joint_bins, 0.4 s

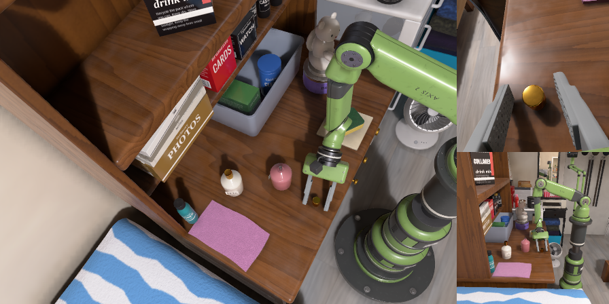R joints -3 65 119 -78 -58 -170, 288 192 772, -13 75 -64, 98 17 1, 48. Camera 200 503 1681, 38 -33 -87, -84 -52 -17

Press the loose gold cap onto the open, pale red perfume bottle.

128 128 128 128 128 128 1
